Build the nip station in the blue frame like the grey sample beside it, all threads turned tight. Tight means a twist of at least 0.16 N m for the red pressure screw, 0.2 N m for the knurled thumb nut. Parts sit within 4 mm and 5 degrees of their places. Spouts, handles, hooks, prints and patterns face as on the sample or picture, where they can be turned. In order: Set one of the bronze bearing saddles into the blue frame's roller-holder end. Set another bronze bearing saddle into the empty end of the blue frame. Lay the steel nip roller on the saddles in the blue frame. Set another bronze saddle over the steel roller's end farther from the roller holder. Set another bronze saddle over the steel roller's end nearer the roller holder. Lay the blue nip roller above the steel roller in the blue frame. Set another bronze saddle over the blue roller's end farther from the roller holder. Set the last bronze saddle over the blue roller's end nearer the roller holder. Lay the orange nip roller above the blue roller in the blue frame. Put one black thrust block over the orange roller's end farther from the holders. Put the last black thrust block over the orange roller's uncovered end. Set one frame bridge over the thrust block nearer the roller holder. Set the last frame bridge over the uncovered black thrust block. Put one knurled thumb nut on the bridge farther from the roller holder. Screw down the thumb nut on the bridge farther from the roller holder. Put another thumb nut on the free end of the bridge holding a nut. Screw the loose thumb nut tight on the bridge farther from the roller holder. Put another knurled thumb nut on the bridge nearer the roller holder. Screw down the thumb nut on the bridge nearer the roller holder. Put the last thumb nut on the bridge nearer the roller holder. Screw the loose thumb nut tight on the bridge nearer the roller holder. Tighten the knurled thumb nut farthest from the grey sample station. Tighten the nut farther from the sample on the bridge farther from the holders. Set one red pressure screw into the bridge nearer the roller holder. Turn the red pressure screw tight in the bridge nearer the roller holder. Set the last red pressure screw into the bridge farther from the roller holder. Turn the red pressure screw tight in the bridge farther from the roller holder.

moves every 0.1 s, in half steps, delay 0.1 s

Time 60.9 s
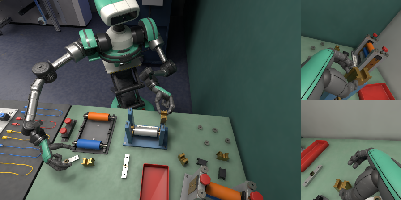C552 R407687310581559505506500400059t515509624i524584626m506584625r490540566l479539559e355651414 L518658354491540409400499509021t515470623i523434625m507434624r490458556l478459551e535682462

L500508503
hold
L499500502
hold
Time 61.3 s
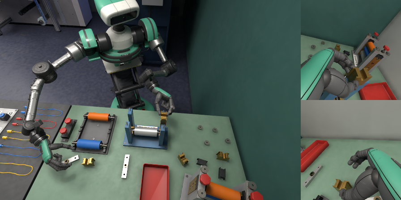C552 R407687310581559505506500400059t515509624i524584626m506584625r490540566l479539559e355651414 L518660354491540409400499509021t515470623i523434625m507434624r490458556l478459551e535683463

hold
hold
hold
L499506502
L499520502
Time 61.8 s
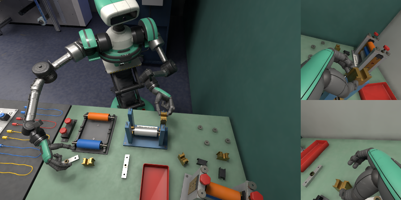C552 R407687310581559505506500400059t515509624i524584626m506584625r490540566l479539559e355651414 L518660354491540409400499509021t515470623i523434625m507434624r490458556l478459551e535683463

L500544503
L500562503
L499578502e500530524
L499584502t505471488i499515495m498514495r500499499e502528525
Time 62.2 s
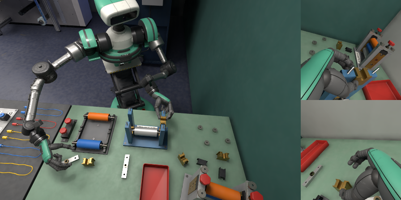C552 R407687310581559505506500400059t515509624i524584626m506584625r490540566l479539559e355651414 L518672354491540409400499509021t515470623i523434625m507434624r490458556l478459551e535687466

L500574503e500524521
L500556503e497518516
L499534502i498514495m500513495e496510510
L499520502e498506506
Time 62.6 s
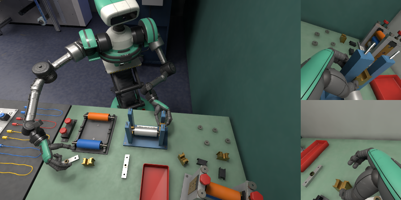C552 R407687310581559505506500400059t515509624i524584626m506584625r490540566l479539559e355651414 L518686353491540409400499509021t515470623i524434625m505434624r490457556l478459551e535692471

L499512502e500504503
L500508503
hold
hold
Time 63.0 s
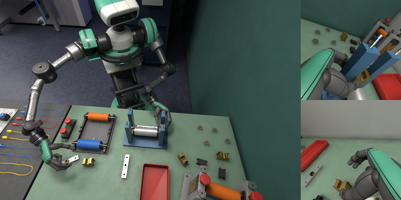C552 R407687310581559505506500400059t515509624i524584626m506584625r490540566l479539559e355651414 L518689354491540409400499509021t515470623i524434625m505434624r490457556l478459551e535693472

R500506500t500505500i500496500m500495500 L499500502t502485496i499508498m500507498
R502516501 L499498502t499500500i500501500m500501500
R500532503t500505500i500495500m500495500 L499490510t500501500i500499500m500499500
R500544503t500504500i500495500m500496500 L501480520t500501500i500498500m500498500
R500550503i500498500m500498500e508532497 L503460537t501501500i500498500m500498500
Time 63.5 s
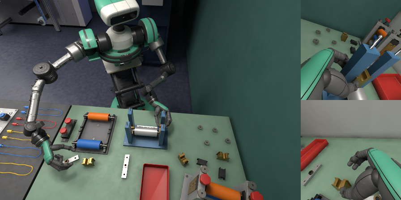C552 R407691310581559505506500400051t515514624i524580626m506579625r490540566l479539559e355653414 L518689354491540409400499509024t514472624i524433625m505433625r490457556l478459551e535693472

R502548501t500513498i499494499m500493498r500501498l500500499e511534496 L505444552t501502500i500498500m500497500
R500538503t500501500i500498500m500499500r500501500l500500501e508526499 L507442553506504500500t500507500i500495500m500495500r500501504l500500502
R502520501t500509499i500494499m500495499r500500499l500500499 L509448548513512498500i500496500m501497500l500501503
R502508501t499495501i501502500m500503501r500500501l500500501 L515466534518520497500m501498500r500502507l501502506
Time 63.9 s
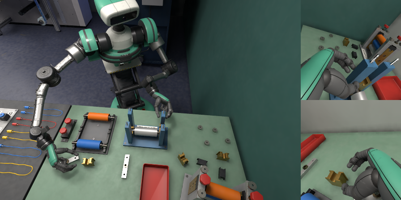C552 R407701310580559505507500400037t516522624i523574625m506574624r490541565l479539559e357659414 L519679364490541409401499510030t515475624i524430625m505429625r490458557l478459551e540693476

R502502501i500502500 L522488524524524497500l501502505
Rr500500501 L534496524526526494500r500500503l500500503e549474526
R500500500501500498500t500498500 L545498534526528491500r500500502l500500502e556470536
L556496543526528491500r500500502l500500502e557468547
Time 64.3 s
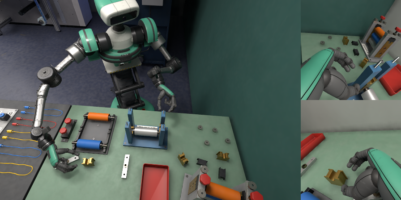C552 R407702311580559505506500400043t515518625i524576625m506576625r490541566l478539560e357660414 L523675371478556420404499527037t515479624i524427625m506428625r490459563l479461557e549688480

R502498501500500500500 L562498551525528490500e554468557
L570504560522526490500m500499500r500500502e555468571
R499500502 L577516567522526490500e550468583
L582522568519522490500e543466590
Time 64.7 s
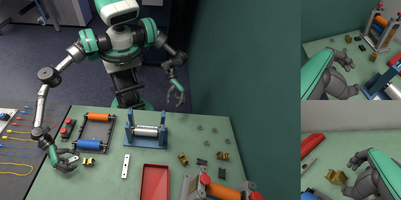C552 R408702311581559505506500400043t515518624i524576625m506576625r490540566l478539560e358660414 L536676382468571438411500546037t515479624i524427625m506427625r490459565l478461559e561681493

L577526567516520490500
L570530563513516491500
L562526554509512492500
L544520538507508495500
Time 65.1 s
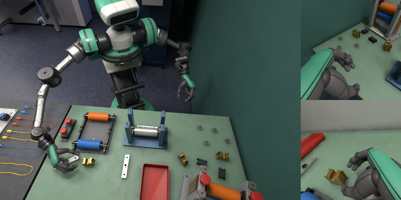C552 R408702311581559505507500400043t515518624i524576625m506576625r490540566l478539560e358660414 L551681396465580451418499557037t515479624i524427625m506427625r490459566l478461559e569674512

L527514524505504497500
L512506510
hold
hold
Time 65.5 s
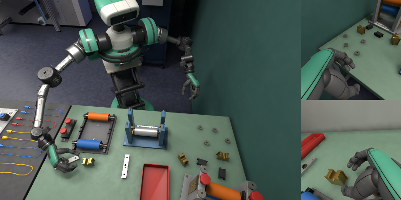C552 R407702311581559505506500400043t515518624i524576625m506576625r490540566l478539560e358660414 L559685403466584457421499562037t515479624i524427625m506427625r490459566l478461559e570670520

R500498500
L500500500
hold
L500502500
hold
L500500500
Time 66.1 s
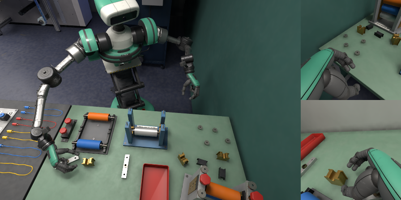C552 R407702311581559505506500400043t515518624i524576625m506576625r490540566l478539560e358660414 L559686403466584457421500562037t515479624i524427625m506427625r490459566l478461559e570670520

hold
hold
R508506499
R518512497500502500500
R528520498e508516499
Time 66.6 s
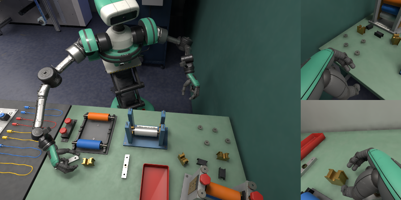C552 R409703310581559505506500400043t515518624i524576625m506576625r490540566l478539560e358660414 L559686403466584457421500562037t515479624i524427625m506427625r490459566l478461559e570670520

R534524500500502500500t500503500i500498500m500497500
R531522503t501504500i500499500m500498500
R521512503t501515497i500493499m500493498r500500498l501500498
R511508502t500501500i501500500m500499500r500499500l501500500
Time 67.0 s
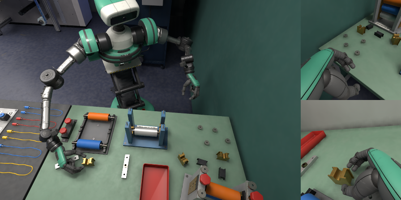C552 R415707310581559504505500400038t515521624i523574625m506574625r490540566l478539560e360663413 L559686403466584457421499562037t515479624i524427625m506427625r490459566l478461559e570670520

Rt500509498i500495499m500495499r500500499l500500499
Rt499494501i500501501m500501501r500500501l500500501
R500498500t500499501i500499501m500499501
Rt500496501i500495501m500494501
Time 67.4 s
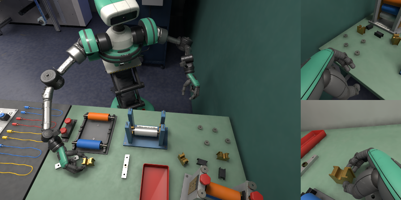C552 R416708310581559504505500400030t515526624i524571625m506571625r490540566l479539559e360663413 L559686403466584457421500562037t515479624i524427625m506427625r490459566l478461559e570670520

Ri500489500m500489500
Rt501509499i499495499m500496499r500500499l500500499
Rt502521495i499493497m500494496r500500497l500500497
Rt503532489i498489495m500491494
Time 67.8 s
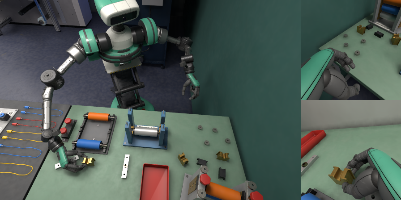C552 R416708310581559504505500400024t515525624i524565625m506565625r490540565l479539559e360663413 L559686403466584457421499562037t515479624i524427625m506427625r490459566l478461559e570670520

Rt503531488i498485495m499487494r500500497l501501497
Rt503530488i498483494m499484493r500500497l501501498
Rl501501498
Rr500500497l500500498
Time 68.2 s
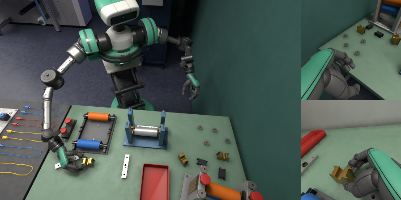C552 R416708310581559504505500400021t515529624i524566625m506565624r490540561l479540556e360663413 L559686403466584457421499562037t515479624i524427625m506427625r490459566l478461559e570670520

Rl500500498
R500496500m500485494r500501497l500500498
R499486502 L499496510500504500500
R499474502498502499500r500501498l500501498 L499492523499508502500
R495460506498506499500 L497488543499516502500
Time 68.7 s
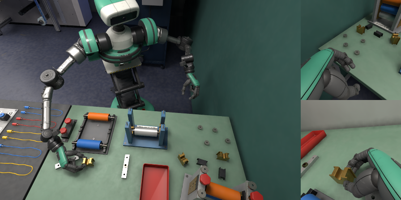C552 R416707310581559504505500400021t514529624i524565625m507566624r490541558l479540553e360663413 L559685404465584458422499563037t515479624i524427625m506427625r490459566l478461559e570670521

R490450512500510500500 L496486560500522500500e508418576
R487444515500512500500t505530488r499501499 L494484571498526499500
R485444514498512499500 L488486575498530499500e486332586
R483434517498516499500 L485492579500534500500e467332569
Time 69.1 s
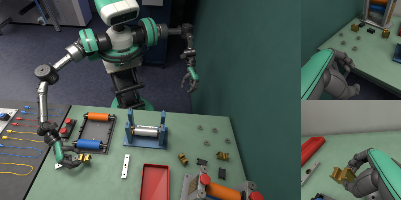C552 R415698312581559499499500400021t514529624i524565625m507566624r490541557l478541551e353657417 L558683415460584463432500573038t515479624i524427625m506427625r490459566l478461559e572652536

R479414521500522500500t506530488r500501499 L492496586500534503500e452374564
R475396526500526500500 L495502591499534502500e452434564
R474392530501530498500 L496510594499534502500
R473394535501532498500 L494516593499536502500
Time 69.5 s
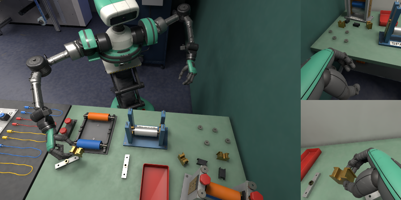C552 R409678317579559484480500402021t514529624i524565625m507565624r490542556l478541551e344649425 L555683436451583475455500589038t515479624i524427625m506427625r490459566l478461559e563625551

R470402538501534498500 L490524592499538502500
R467412538500538497500 L488528582499536502500
R466424539498540499500 L488528572502532501500
R466436539500538500500 L491524556502524501500
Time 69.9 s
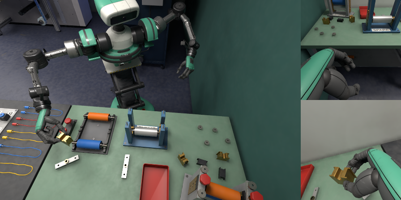C552 R403659325573558463455500411021t515529624i524565625m507565624r490543556l478541551e337644435 L553688455445583487478501598038t515479624i524427625m506427625r490459566l478461559e556627562

R467446538500538497500 L496518539502516501500
R467458538500540497500 L499510520500508500500
R467464538500540500500
R471472536500536500500
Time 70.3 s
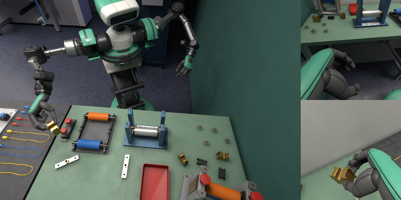C552 R395648333559557443431500428021t515529624i524565625m507565624r490543556l478541551e333643442 L552691462444583493488500599038t515479624i524427625m506427625r490459566l478461559e553628565

R474480533501532498500
R479486524501526498500
R487492515500516500500
R493498508502508501500
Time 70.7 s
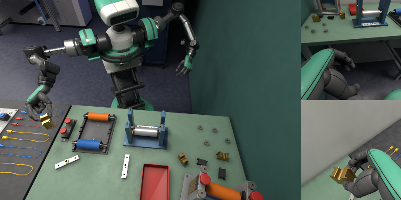C552 R389644339546557432417500444021t515529624i524565625m507565624r490543556l478541551e333643444 L552691462444583493488500599038t515479624i524427625m506427625r490459566l478461559e553628565

hold
Rt506531487r500501500
hold
hold
